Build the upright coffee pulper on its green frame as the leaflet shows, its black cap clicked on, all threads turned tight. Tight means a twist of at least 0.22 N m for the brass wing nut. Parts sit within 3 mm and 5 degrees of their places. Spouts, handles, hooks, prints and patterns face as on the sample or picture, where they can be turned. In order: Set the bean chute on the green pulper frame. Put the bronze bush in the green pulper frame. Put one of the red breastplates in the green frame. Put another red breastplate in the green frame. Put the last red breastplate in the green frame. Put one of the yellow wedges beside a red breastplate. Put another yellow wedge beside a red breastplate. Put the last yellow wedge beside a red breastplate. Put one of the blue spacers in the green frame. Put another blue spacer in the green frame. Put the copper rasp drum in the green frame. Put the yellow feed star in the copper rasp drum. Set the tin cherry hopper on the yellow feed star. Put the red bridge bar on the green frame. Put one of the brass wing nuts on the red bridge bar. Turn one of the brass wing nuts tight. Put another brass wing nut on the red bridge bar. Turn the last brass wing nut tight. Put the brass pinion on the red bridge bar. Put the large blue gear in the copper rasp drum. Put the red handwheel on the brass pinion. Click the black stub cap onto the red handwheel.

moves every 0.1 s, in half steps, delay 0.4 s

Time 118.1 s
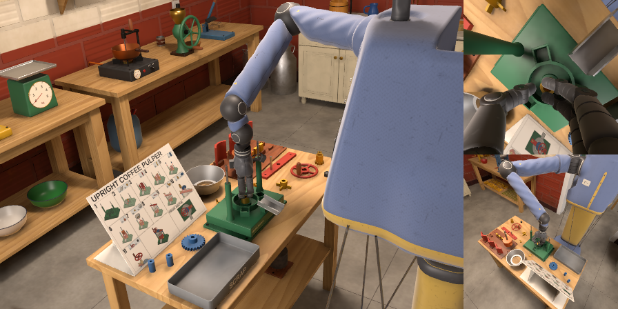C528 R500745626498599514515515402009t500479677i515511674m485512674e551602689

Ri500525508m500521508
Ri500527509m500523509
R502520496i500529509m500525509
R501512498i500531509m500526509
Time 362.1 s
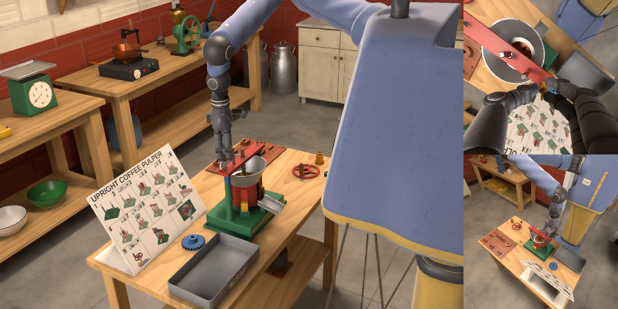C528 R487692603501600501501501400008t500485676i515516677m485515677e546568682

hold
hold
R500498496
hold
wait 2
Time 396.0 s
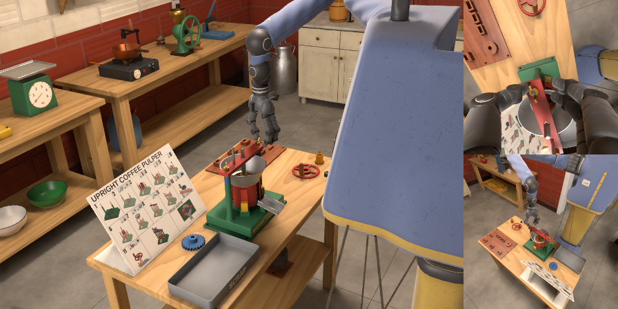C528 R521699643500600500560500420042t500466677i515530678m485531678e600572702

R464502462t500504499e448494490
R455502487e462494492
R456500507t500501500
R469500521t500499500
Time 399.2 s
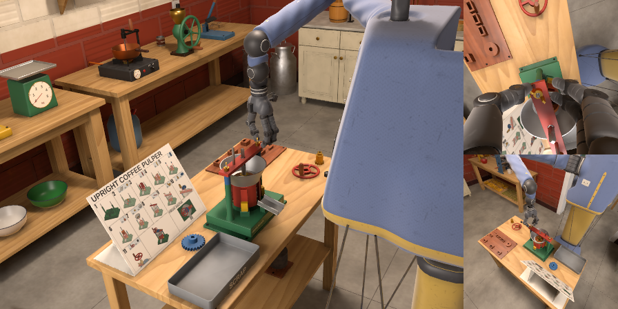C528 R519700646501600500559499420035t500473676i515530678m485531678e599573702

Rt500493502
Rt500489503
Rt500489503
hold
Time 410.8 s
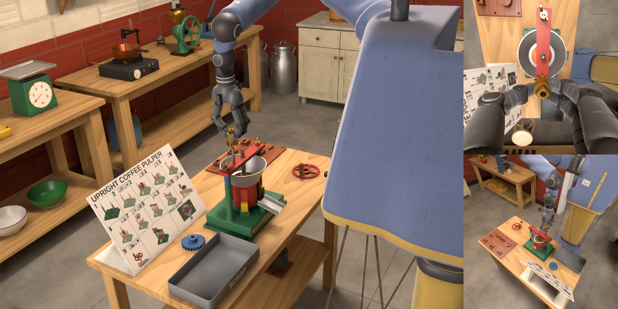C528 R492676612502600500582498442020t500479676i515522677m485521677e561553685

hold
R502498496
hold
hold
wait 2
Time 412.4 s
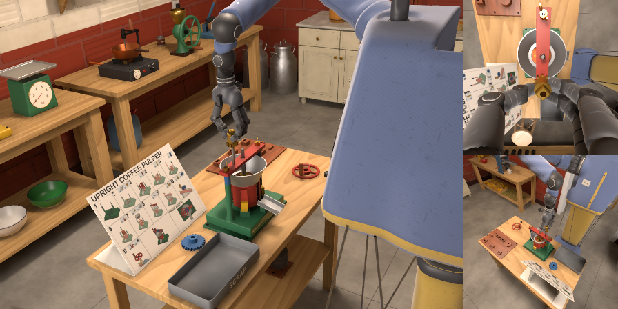C528 R492677611502600499581498442020t500479676i515522677m485521677e560553685

R501506498
R502504496
R502500496
R502498496
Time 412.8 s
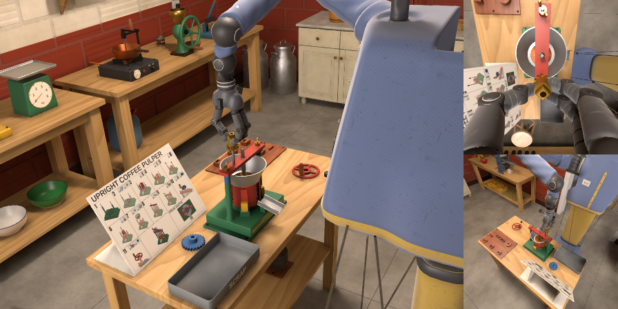C528 R492680610501600500582499442020t500479676i515522677m485521677e558555684

hold
hold
R502506496
R502518496
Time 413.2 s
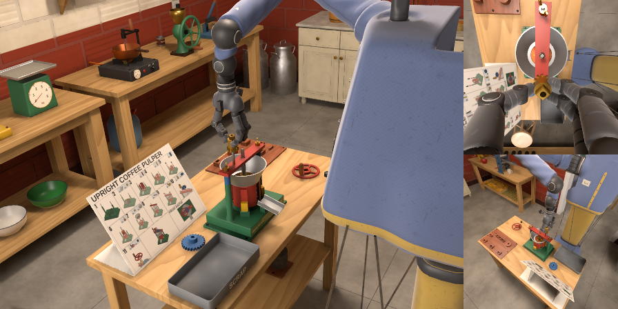C528 R492681610501600500582499442020t500479676i515522677m485521677e558556685

R502534496
R499542497e488528503
R500542496e487526501
R502536496
R502528496
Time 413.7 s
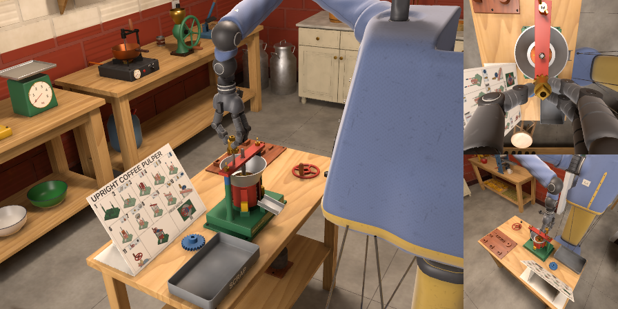C528 R492683610501600500581499442020t500479676i515522677m485521677e557558685

R502522496
R502512496
hold
R502500496
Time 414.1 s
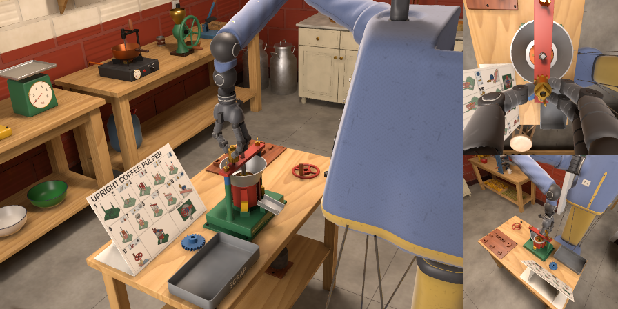C528 R492692610502600500581499442020t500479676i515522677m485521677e554563685

hold
hold
Rt500508497i500492497m500494498
R500498496t500499500i500499500m500499500
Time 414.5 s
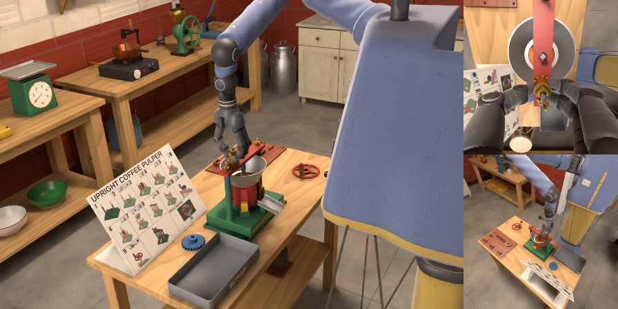C528 R492696610501600500581499442020t500479676i515522677m485521677e554565685

Rt500498500i500501500m500501500
Rt500498500i500503500m500503500
R501498498t500497500i500504500m500504500
Rt500494500i500505500m500506500
Ri500505501m500506501
Rt500495501
R502490496m500503501
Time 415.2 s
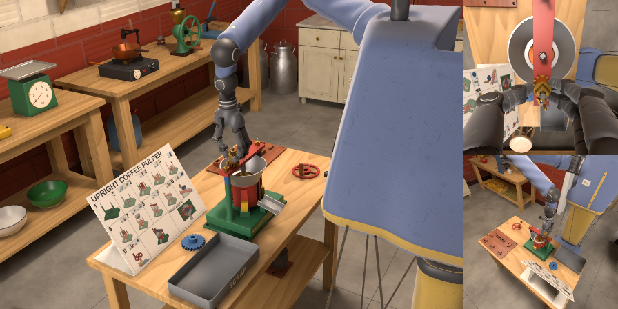C528 R492696610501600500582499442025t500476676i515525677m485523677e553565685

R502464496i500501500
R497440492t500499500
R475442473m500501500e488462482
R451462452
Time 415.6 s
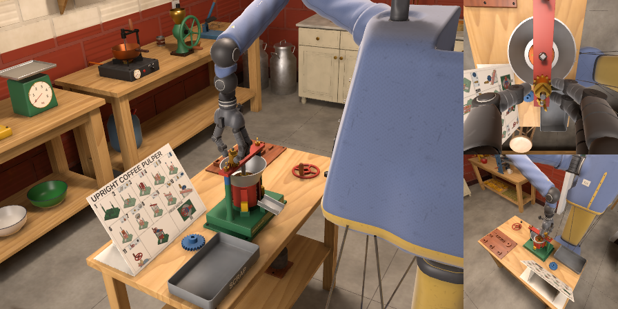C528 R492696610501600500581499442036t500470676i515529678m485528677e554565685

R428500440
R418532438500502500500
R418552442e413538449
R424560445501504503500e416544448
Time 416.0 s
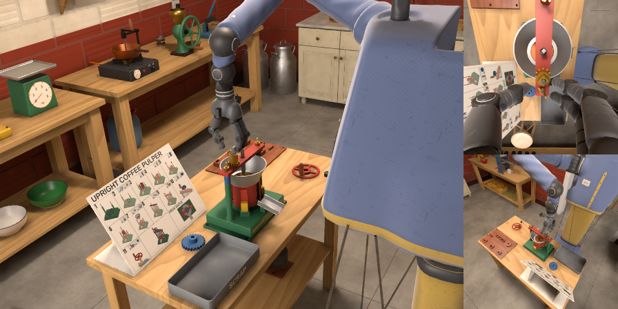C528 R489686607501600500582499442039t500469677i515530678m485530678e554559684

R430572450e421554450
R440584454e430568456
R449594462498502504500e441574461
R456600470498504504500
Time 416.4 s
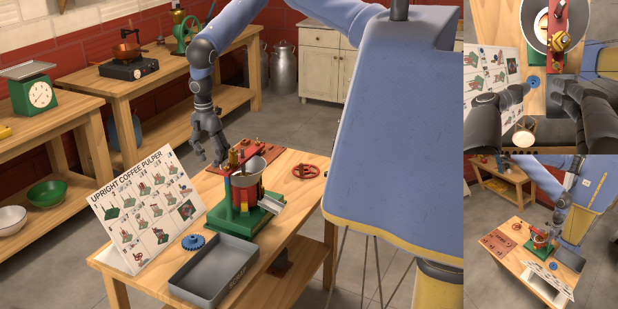C528 R472693595502600500581498441039t500469677i515530678m485530678e536562673

R467604477
R475610482501502503500
R484610486e473582482
R489610491500502504500e480578485
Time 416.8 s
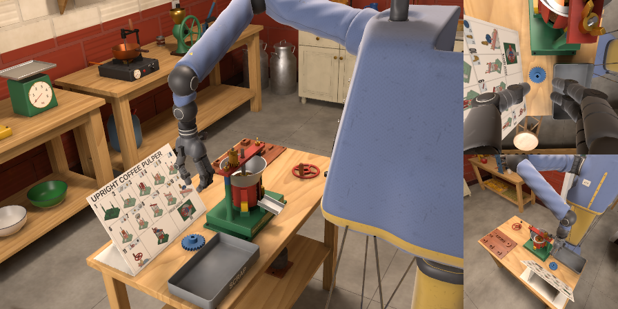C528 R460711587502600500580499440039t500469677i515530678m485530678e520574663

R493596495
R496582498501502503500
R501560498
R501542498
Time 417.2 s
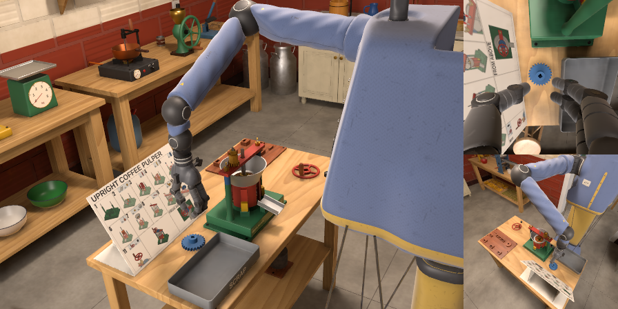C528 R454734583501600500579499439039t500469677i515530678m485530678e512591657

R501522498
R501512498
hold
hold
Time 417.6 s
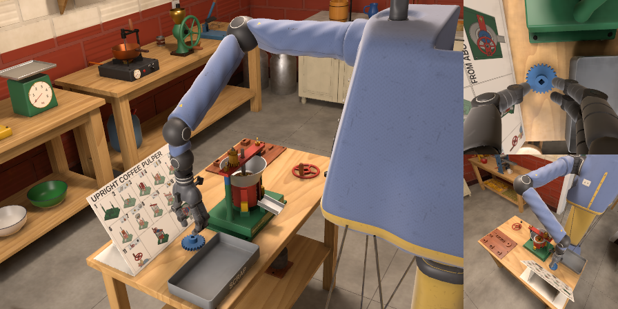C528 R453750583501600500578500438039t500469677i515530678m485530678e509603654

hold
R502512496
R502528495t500504500i500496500m500496500
R502536495t500512500i500488500m500488500e495526491
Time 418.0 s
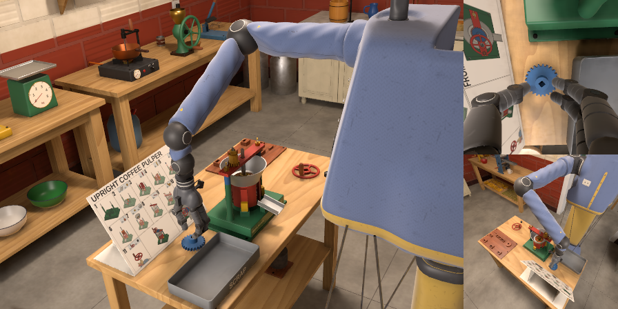C528 R453753583500600500578500438039t500469677i515530678m485530678e509606654

R502530496t500512500i500488500e495520491
R501520498t500502499i500498499m500498499
R502510496t500508497i500495498m500496498
R502506496t500516493i500489495m500491496
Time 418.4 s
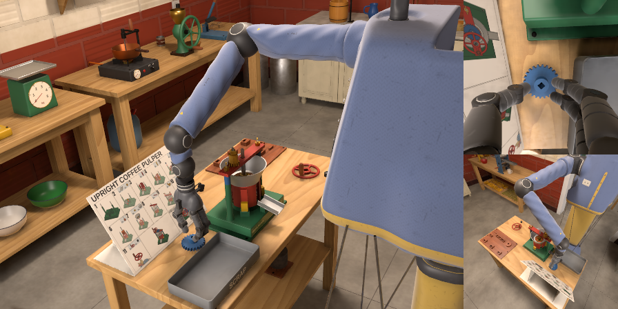C528 R453757582500600500578500438036t500470677i515529678m485528678e508608653

Rt500521491i500485494m500486495
Ri500485495
Rt500519493i500485495m500486496
hold
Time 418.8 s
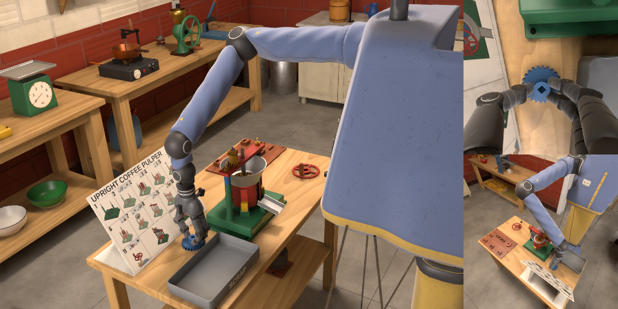C528 R453761582500600500578500438023t500477676i515522678m485522677e508611652

hold
R501494498
R501490498
R501482498
R501476498
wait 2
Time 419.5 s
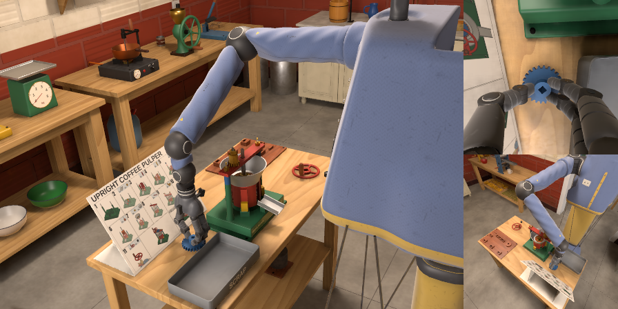C528 R453761582500600500578500438020t500478676i515522677m485521677e508611652

R501496498
hold
R501492498
R501482498
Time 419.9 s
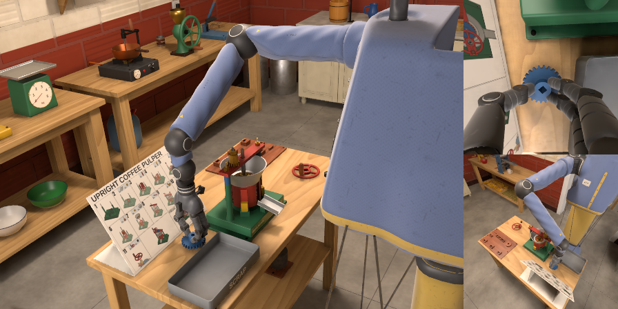C528 R453758582500600500578500438020t500479676i515522678m485521678e508609652

R501466498
R501440498
R502418501500498500500e511444516
R500400504e513430519
R503390508498498499500e518426519
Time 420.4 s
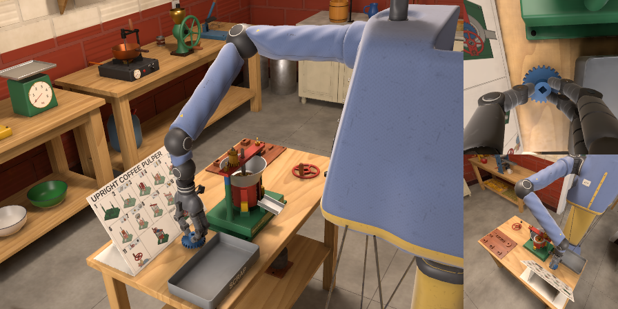C528 R453757582500600500578500438020t500479676i515522678m485521678e508609653

R504388515499498497500
R506386522501496498500
R507390529
R510394542501496498500e544430535
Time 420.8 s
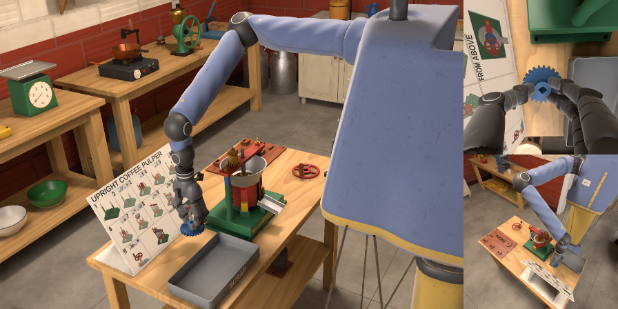C528 R454745583499600500579501438020t500479676i515522678m485521678e510598656

R513404556e551434538
R517414571501496498500e559442544
R521428581i500484494m500485494e566454549
R527438586499496497500e571462551
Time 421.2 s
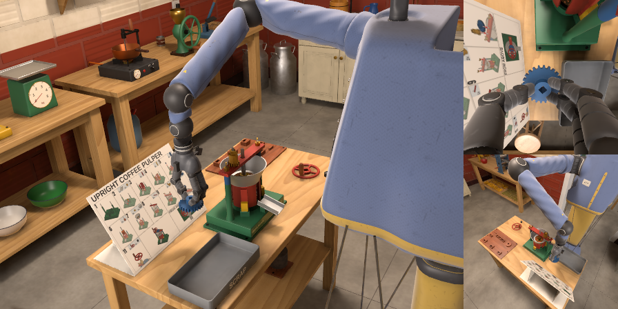C528 R455720588500600500580500440020t500479676i515522678m485521678e517582661

R538442587e578464552
R549442578500496500500e583466550
R565440566e586466547
R576440551501496498500e587468545
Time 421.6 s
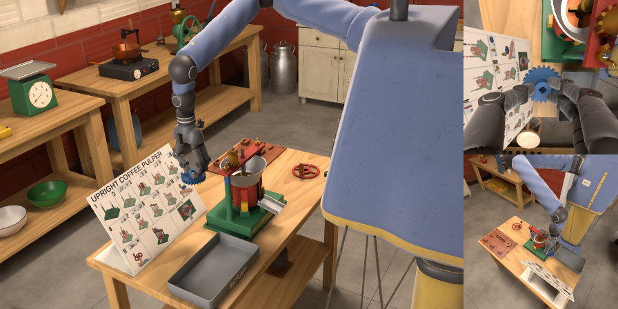C528 R458702602500600500582500442020t500479676i515522678m485521678e529570670

R587440536e589470541
R592446523501496498500e589476537
R597454512e588482534
R597466503e580488531
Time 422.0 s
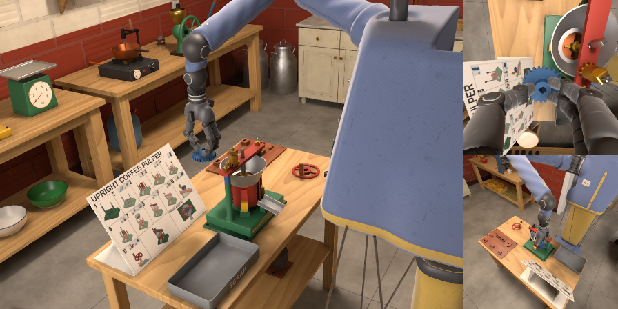C528 R469691620500600499583500444020t500479676i515522677m485521677e548562681

R578496491501498498500e549504522
R554524482e520518515
R526536481499498497500e496524505
R508530486
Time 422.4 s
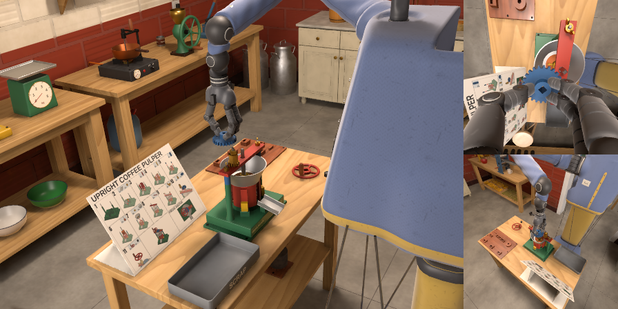C528 R488681626500600499584500446020t500479676i515522677m485521677e567556689

R504518491
R502506495
hold
hold
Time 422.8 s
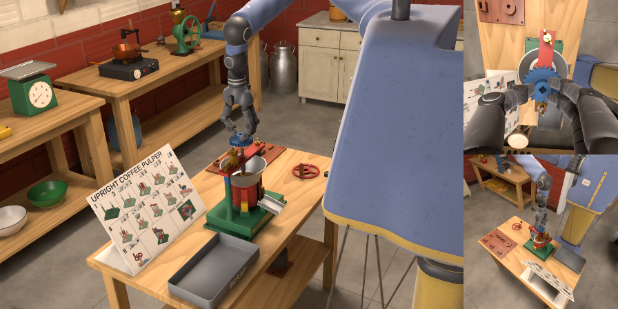C528 R500684624500600500585500447020t500479676i515522677m485521677e573557692

hold
hold
hold
R502496496
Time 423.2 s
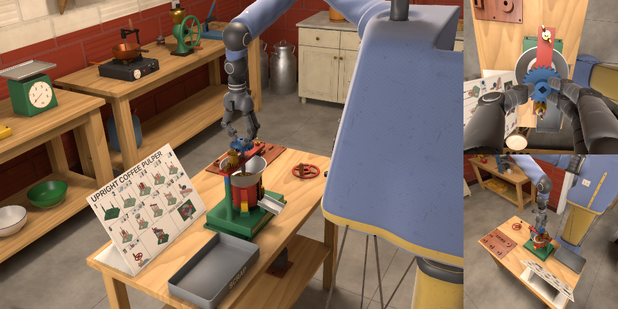C528 R500687623501600499585499447020t500479676i515522677m485521677e572559692

R502498496
hold
hold
hold
R502498496503500499500
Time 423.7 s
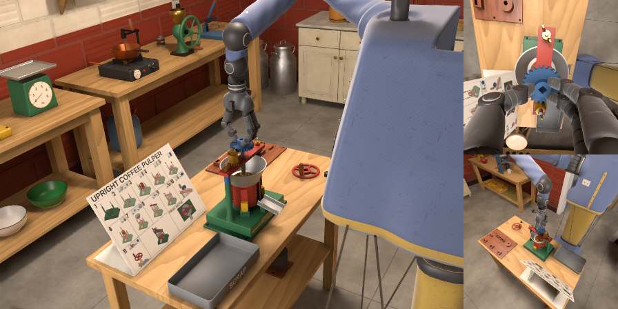C528 R500687623501600499585499447020t500479676i515522677m485521677e572559692

R500502496
R500504496
R502504496501500498500
R503504497
R502504496
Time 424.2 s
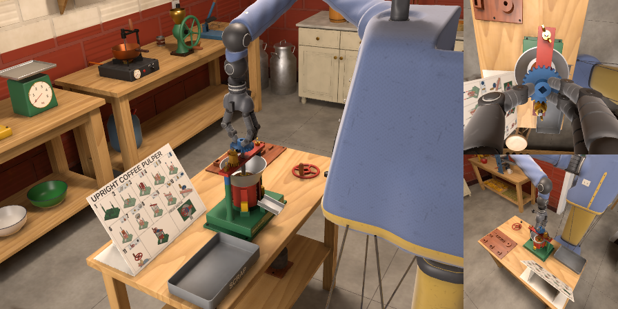C528 R500688623501600500585499448020t500479676i515522677m485521677e571560692

R501502498
hold
hold
hold
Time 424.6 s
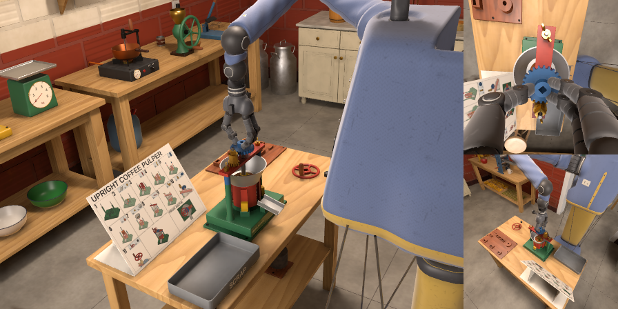C528 R500690623502600500585499448020t500479676i515522677m485521677e569561691

R500504496
R500512496
R502516496
R501516498
R501516498
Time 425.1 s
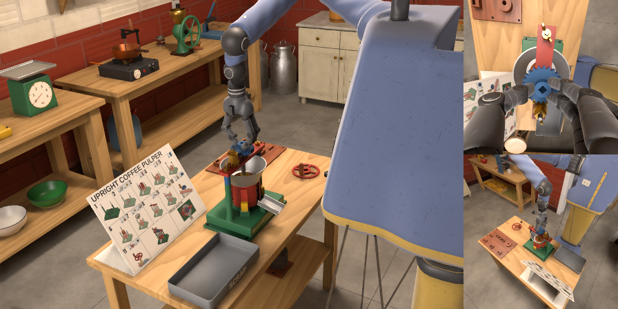C528 R500691623502600500585499448020t500479676i515522677m485521677e569561692

R502512496
R502506496e501506503
Re502502501
R501496498
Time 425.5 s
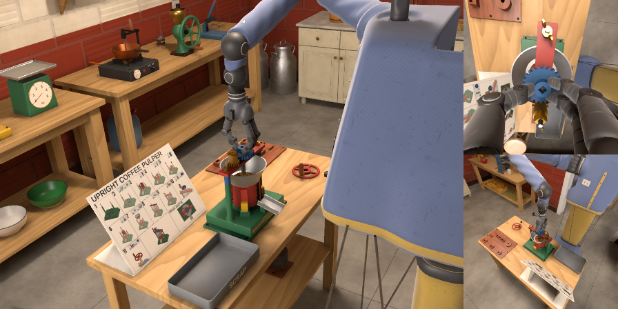C528 R500695623502600500585499448020t500479676i515522677m485521677e568564692

hold
hold
R500498496t500509497i500492498m500492498
Rt500499500i500499500m500499500
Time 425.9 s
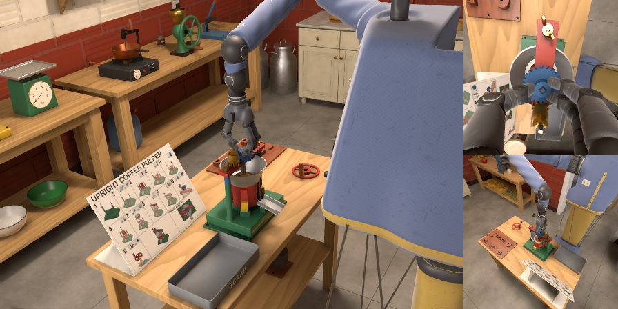C528 R500697623502600500585499448020t500479676i515522677m485521677e567565692

R502496496t500498500i500501500m500502500
Rt500498500i500503500m500503500
Rt500497500i500504500m500504500
Rt500494500i500506500m500506500
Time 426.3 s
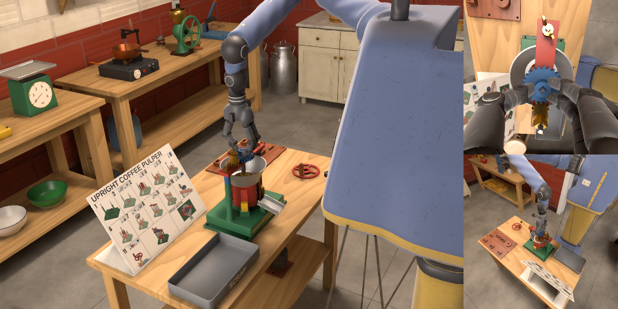C528 R500698623502600500585499448021t500478676i515522678m485521678e567565692

Rt500494500i500506500m500506500
Ri500503500m500504500
hold
hold
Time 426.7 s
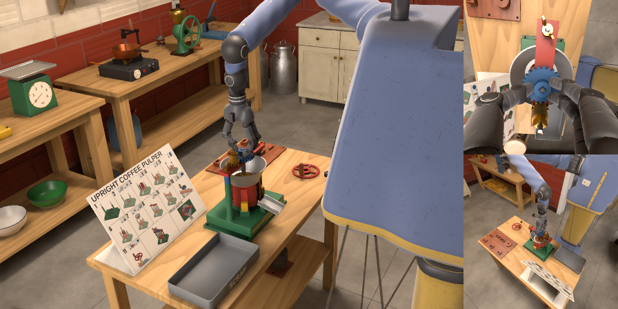C528 R500697623502600500585499448028t500475676i515525678m485525678e567565692

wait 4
R501468498t500504500i500495500m500496500
R504440502500502500500e528466501
R525436522500512500500t500504500i500495500m500496500e560468513
R550456546500524500500t500501500i500499500m500499500e590488529
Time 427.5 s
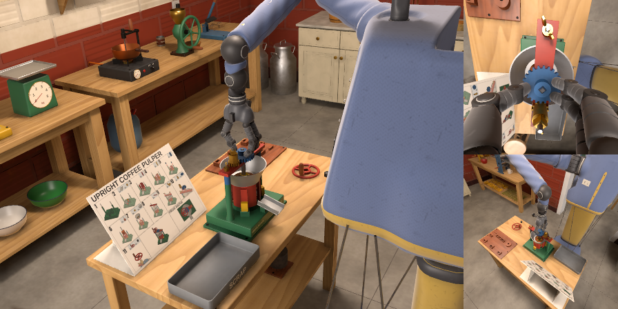C528 R500697623502600500585499448037t500469676i515530678m485529678e567565692

R566486564500532500500t500508498i500494499m500494499e606512538
R572508575502536501500t500502500i500498500m500498500e613530541
R572526575502536501500t500510497i500492498m500492498e609542535
R569532572500538500500t500498501i500501500m500501500e609546531
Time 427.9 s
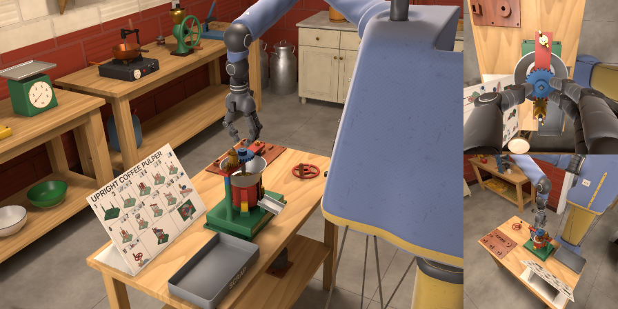C528 R504688626502600500582499443029t500473676i515525678m485525678e573560693

R571536571501542498500m500501501e609546526
R570536570503542499500t500495502i500504501e607546521
R570540570502544501500e607552515
R570540570502544501500e612552510
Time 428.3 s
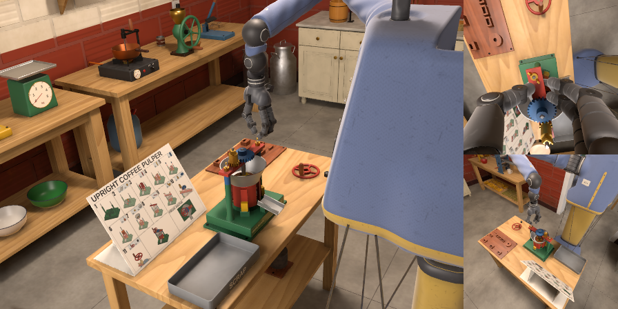C528 R518690642500600500565500424018t500480675i515520677m485521677e596564700

R570544568502544501500e608550504
R567548567502544501500e597552499
R563554565503544499500e590550498
R559558563503542499500e583548495
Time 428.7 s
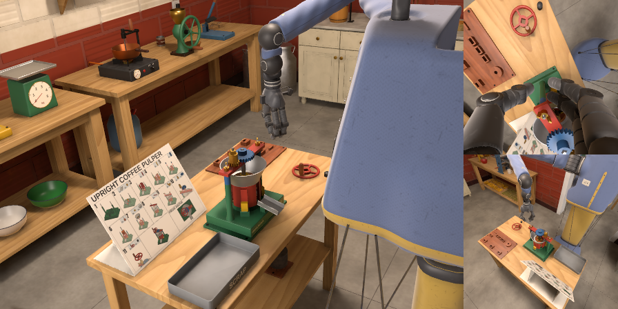C528 R533699657501600500538499407025t500476676i515523678m485523678e619574704

R557564558502540501500e574546491
R555570555502538501500
R547578547502536501500
R538582537502534501500
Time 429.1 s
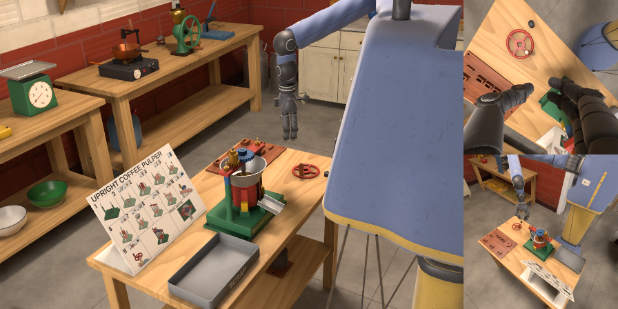C528 R547710672501600500507500400025t500476676i515523678m485523678e639584704

R526578525502528501500
R516566514502522501500
R507550505502514501500
R502534501501508503500e502520501
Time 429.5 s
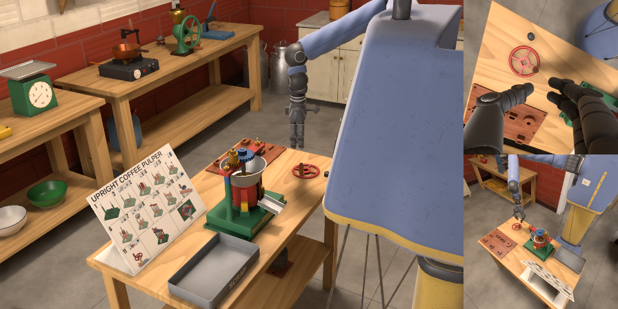C528 R558726683500600500479500402025t500476676i515523678m485523678e652593702

R501518498e506518501
R503508497500502500500e507516499
hold
hold
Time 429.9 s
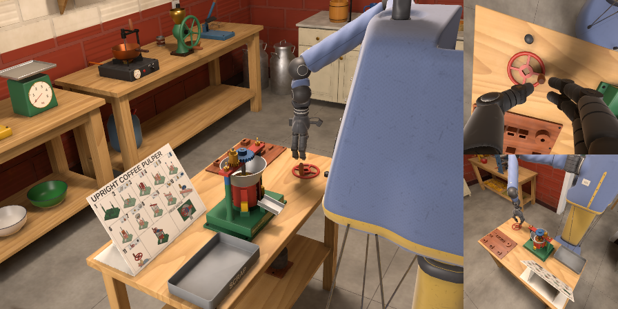C528 R561740686501600500465500406025t500476676i515523678m485523678e652597702

hold
hold
R501514498499498502500
R499530497e501524498
